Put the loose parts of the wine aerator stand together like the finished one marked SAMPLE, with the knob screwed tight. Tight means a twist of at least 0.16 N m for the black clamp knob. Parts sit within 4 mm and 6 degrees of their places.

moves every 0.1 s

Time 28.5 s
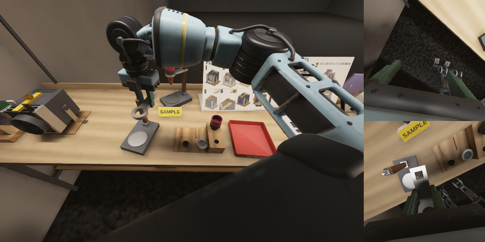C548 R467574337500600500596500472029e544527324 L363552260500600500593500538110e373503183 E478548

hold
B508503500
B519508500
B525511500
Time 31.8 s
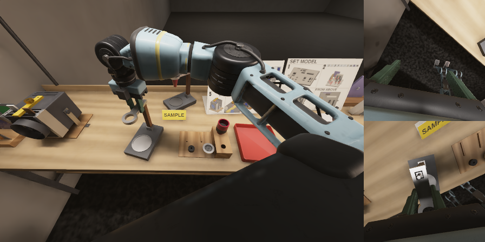C548 R455584340500600501596500472029e530533321 L363552260500600500593500538110e373503183 E478548

hold
hold
hold
hold
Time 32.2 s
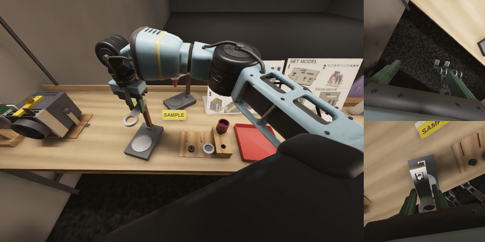C548 R455585340500600500596500471043e530533321 L363552260500600500593500538110e373503183 E478548

hold
R500500500
hold
hold
R500484500
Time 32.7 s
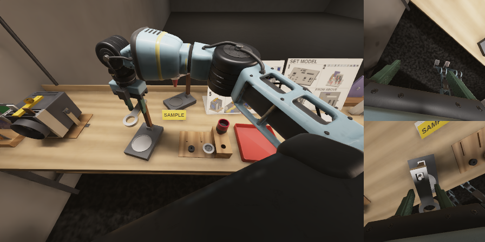C548 R455584340501600500596499471047e530533321 L363552260500600500593500538110e373503183 E478548

R503469499
R515473495500503500500
R528489491500506500500
R537510490500507500500
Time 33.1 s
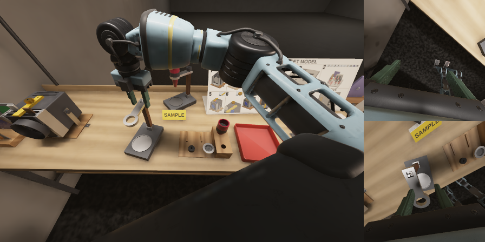C548 R463576338500600500594500466047e537528323 L363552260500600500593500538110e373503183 E478548

R539528488500507500500
R539537487500508500500
R539537487500508500500
R539537488500507500500e540515505
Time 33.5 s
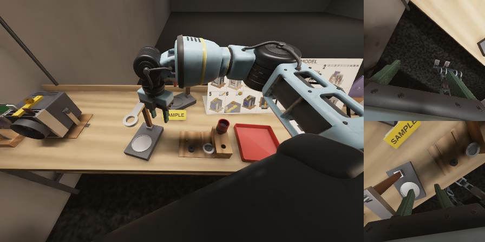C548 R478589333500600500590500457047e556534327 L363552260500600500593500538110e373504183 E478548

R539538488500507499503e537514502
R539537488499506499500e536515500
R538537488499505500500
R538539487500505500500
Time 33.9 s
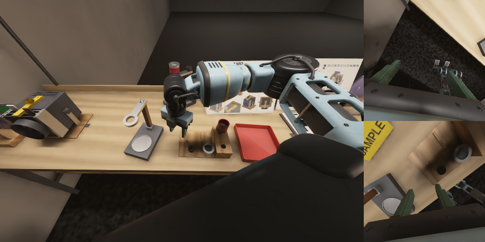C548 R497608327500600500585500448050e572541328 L363552260500600500593500538110e373503183 E478548

R536536488500504500500
R531531490500503500500
R524524492
R515516495
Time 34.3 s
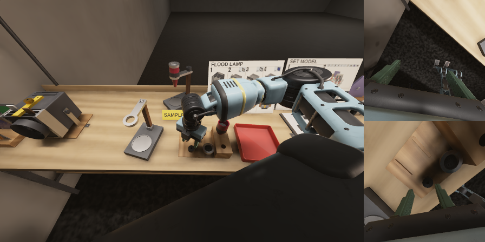C548 R510620322500600500583500444050e585548325 L363552260500600500593500538110e373503183 E478548

R508508498
R503503499
hold
hold
hold
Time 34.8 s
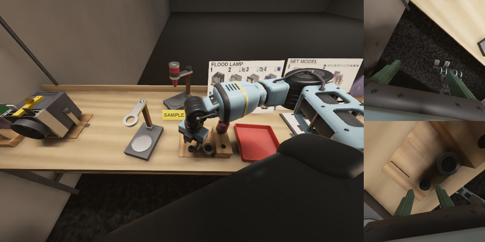C548 R511622322500600500583500445050e587549324 L363552260500600500593500538110e373503183 E478548

R500507500500501500500
R500514500500503500500
R500518499
R500517500
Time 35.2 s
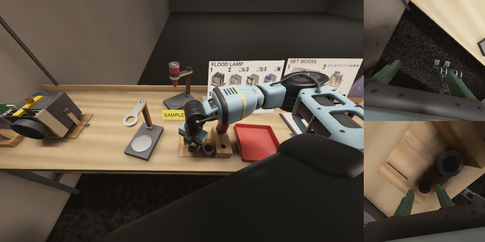C548 R511627322500600500582500442050e586552324 L363552260500600500593500538110e373503183 E478548

R500516500e497505500
R500514500
R500508500
R500503500
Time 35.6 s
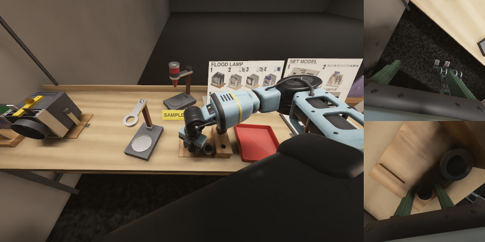C548 R511633322500600500582500442050e585554324 L363552260500600500593500538110e373503183 E478548

hold
hold
R500500500500500500460
R500500500500500500460
R500500500500500500460
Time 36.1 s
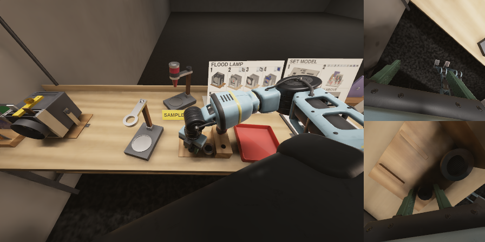C548 R511633322500600500582500442036e585554324 L363552260500600500593500538110e373503183 E478548

R500500500500500500464
hold
hold
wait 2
R500485500
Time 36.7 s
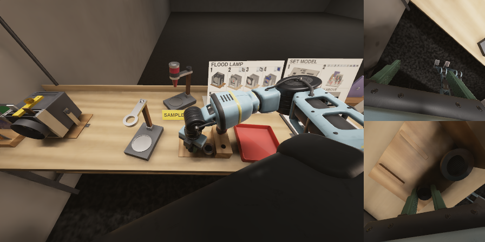C548 R511633322500600500582500442030e585554324 L363552260500600500593500538110e373503183 E478548

R500469501
R497457502500501500500
R493453503500503500500
R488452507500505500500e492475503
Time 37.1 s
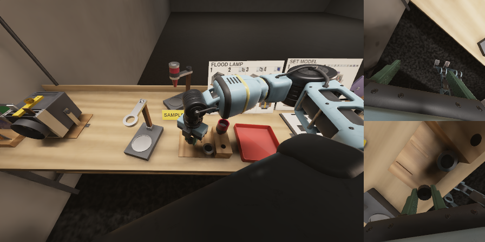C548 R509613323499600501580501440030e586546325 L363552260500600500593500538110e373503183 E478548

R484453510499507499500e486475504
R480455513499509499500e482477504
R477457514500510500500
R474459516501511500500
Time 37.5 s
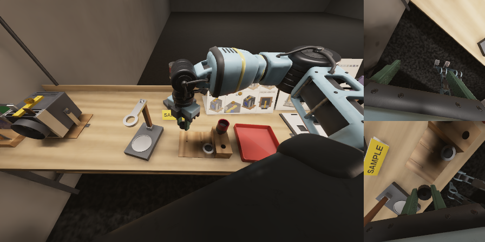C548 R500593329500600500571500429030e579536326 L363552260500600500593500538110e373503183 E478548

R472462518500512500500
R468465520500511500500
R465470522500510500500
R462476523501510500500
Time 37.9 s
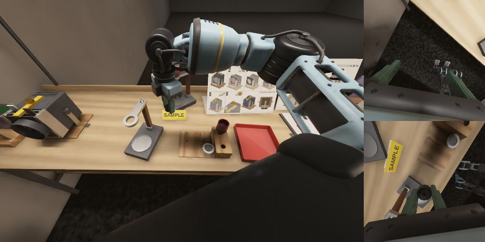C548 R485579338500600499558499418030e564529327 L363552260500600500593500538110e373503183 E478548

R461482524501509500500
R459488526501507501500
R460494526500505501500
R467499521501503500500
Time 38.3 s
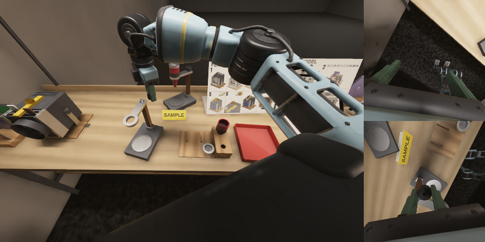C548 R468574349500600499549499413030e543527325 L363552260500600500593500538110e373503183 E478548

R476501515501502500500
R486502509
R493502505
R497501503
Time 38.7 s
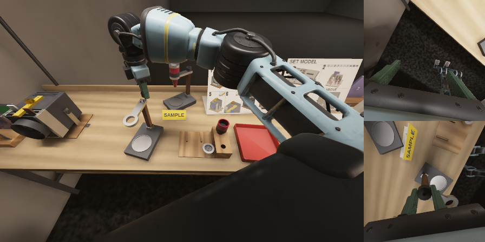C548 R463575352500600500548499412030e533528322 L363552260500600500593500538110e373503183 E478548

hold
hold
hold
R494502496
R488503492
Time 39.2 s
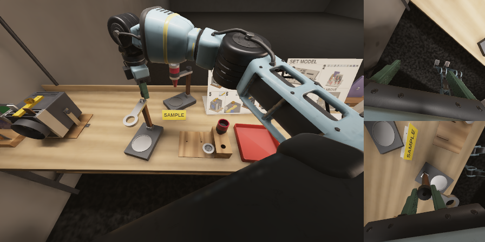C548 R461575352500600500548500412030e532528321 L363552260500600500593500538110e373504183 E478548

R489503493
R494502497
R498503499
R499503499
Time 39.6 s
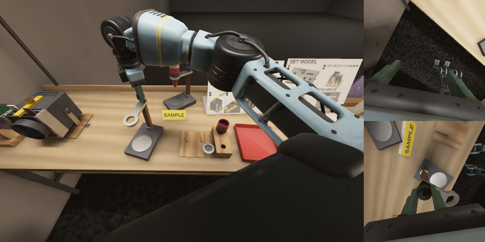C548 R458576350500600500548500412030e529529320 L363552260500600500593500538110e373504183 E478548

R500504500
R500504500
R500506500
R500507500
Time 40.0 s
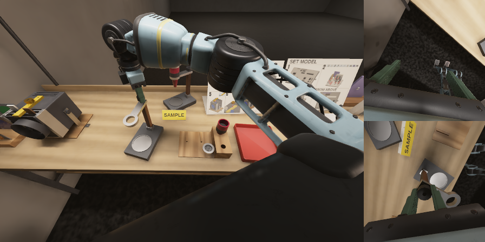C548 R458578350500600500548500412030e529530320 L363552260500600500593500538110e373504183 E478548

hold
hold
hold
R500503500500523500500
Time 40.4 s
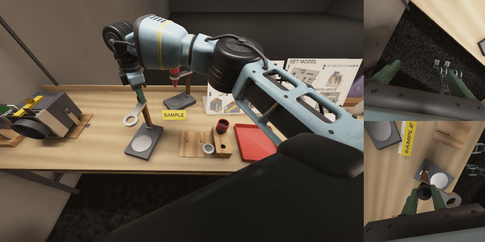C548 R458579350500600500545500410030e529530320 L363552260500600500593500538110e373504183 E478548

R500503500500546500500
R500503500500554500500
R500503500500555499500e499497499
R500503500500555499500
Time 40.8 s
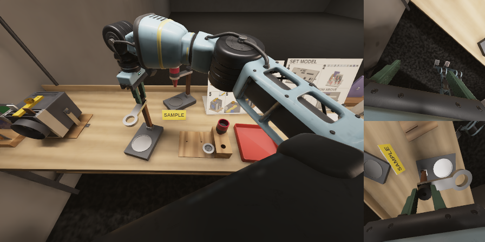C548 R458578350500600500466500406030e529529320 L363552260500600500593500538110e373503183 E478548

R500503500500554499500
R501503500500555499500
R501503500500555499500
R501503500500554499500
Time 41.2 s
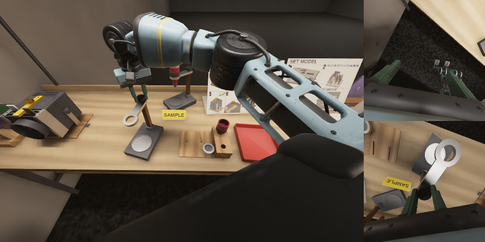C548 R458578350499600500408499460030e530528320 L363552260500600500593500538110e373503183 E478548

R501503500500554499500
R501503500500555499500
R501503500499555499500e499494498
R501503500499554499500
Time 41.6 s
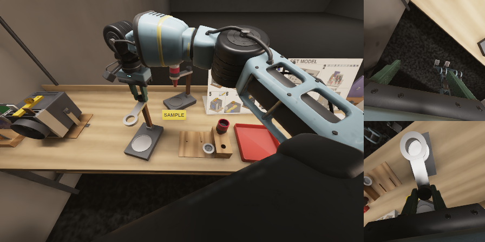C548 R458578350499600501408498540030e530526320 L363552260500600500593500538110e373503183 E478548

R501503499499554498500
R501503499499555498500
R501503499499555499500
R501503499499554499500
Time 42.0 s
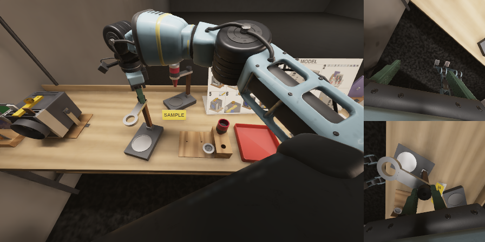C548 R458578350499600501467498594030e530524319 L363552260500600500593500538110e373503183 E478548

R501503499499550499500
R500503499499532499500
hold
hold
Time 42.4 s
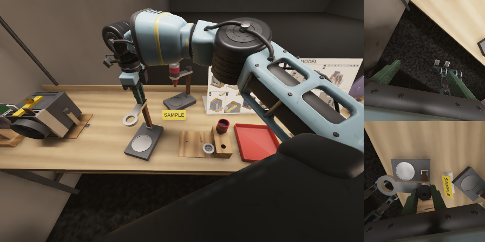C548 R458578350499600501504499600030e529523319 L363552260500600500593500538110e373503183 E478548

hold
R501503499498501499515
R501503499498501499512
hold
hold
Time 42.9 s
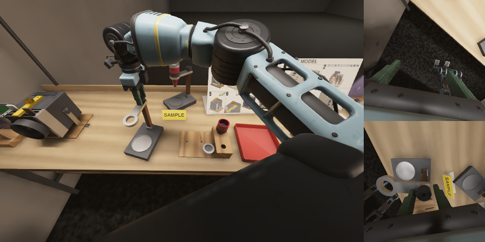C548 R458579350500600500505500600042e529524319 L363552260500600500593500538110e373503183 E478548

R500499499500487500500
R500499500500465500500
R500500500499451500500
R500500500499447501500
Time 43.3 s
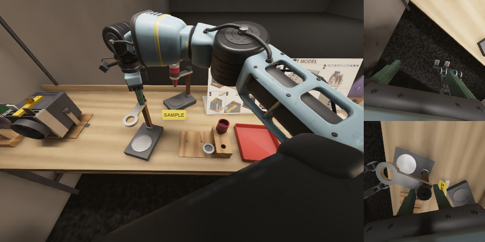C548 R458579350500600500461500592042e529525319 L363552260500600500593500538110e373503183 E478548

R500500500500446501500
R500500501500446500500
R500501500499446500500
R500500500499446500500
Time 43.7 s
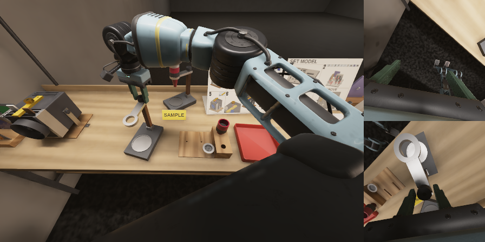C548 R458579350500600500406500534042e529526320 L363552260500600500593500538110e373503183 E478548

R500500500500446501500
R500500500500446501500
R500501500500446500500
R500500500499446500500
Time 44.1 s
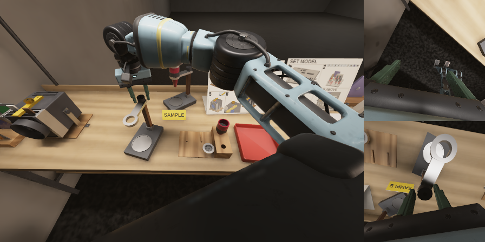C548 R458579350500600500407500464042e529528320 L363552260500600500593500538110e373503183 E478548

R500500500499446500500
R500500500500446501500
R500500500500446501500
R500500500499446500500
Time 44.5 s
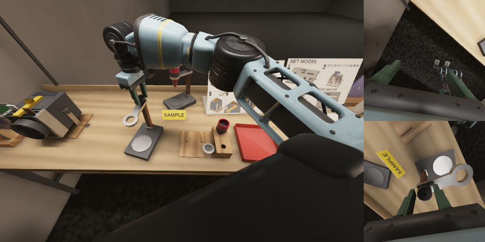C548 R458579350500600500472500404042e530529320 L363552260500600500593500538110e373503183 E478548

R500500500499446500500
R499500500499446501500
R500500500500446501500
R500500500500446500500
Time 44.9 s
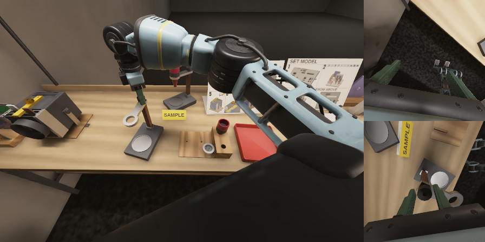C548 R458579350500600500552500414042e530530320 L363552260500600500593500538110e373503183 E478548

R500500500500446500500
R500500500499446500500
R500500500499446500500
R500500500500446500500
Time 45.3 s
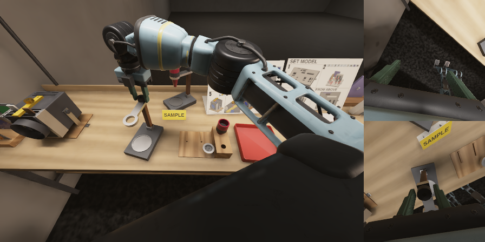C548 R458579350500600500598500480042e529531320 L363552260500600500593500538110e373503183 E478548

R500500500500446500500
R500500500499446500500
R500501500499445500500
R500500500499446501500
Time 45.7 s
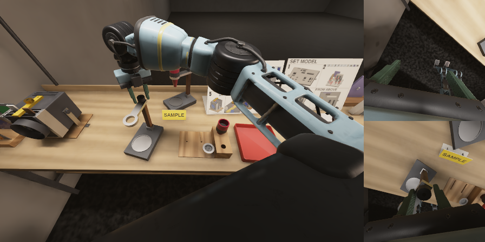C548 R458579350500600500581500558042e529532321 L363552260500600500593500538110e373503183 E478548

R500500500499459501500
R500500500500480500500
hold
hold
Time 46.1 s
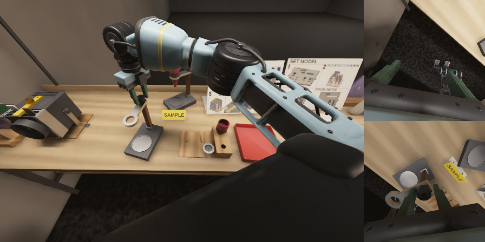C548 R458579350500600500553500585042e529532321 L363552260500600500593500538110e373503183 E478548

R500500500500501500460
R500500500500500500460
R500500500500500500465
hold
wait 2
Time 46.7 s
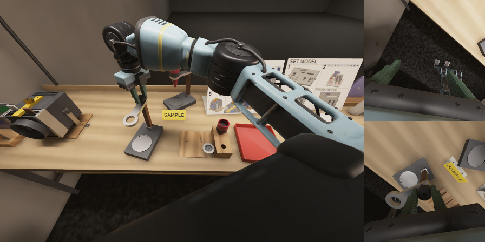C548 R458579350500600500554500584030e529532321 L363552260500600500593500538110e373503183 E478548

hold
hold
R500500500500523500500e499497500
R500500500501546500500
R500500500501553500500
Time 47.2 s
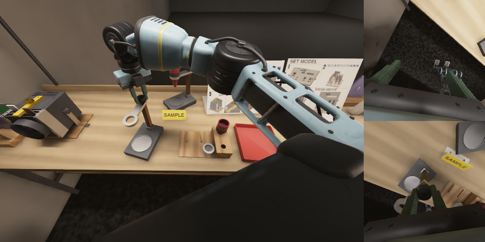C548 R458579350500600500579500562030e530531321 L363552260500600500593500538110e373503183 E478548

R501500501500554499500
R501500501500554499500
R501500500501554499500
R501500500501554498500
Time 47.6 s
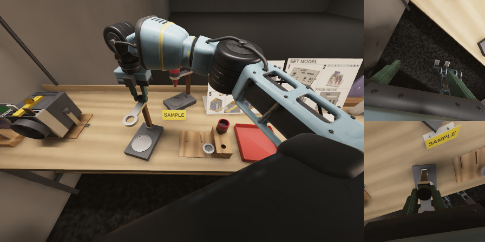C548 R458579350499600500597501475030e530531321 L363552260500600500593500538110e373503183 E478548

R501500500500554498500
R501500500500554498500
R502500499500555498500e500493498
R502500499500555498500
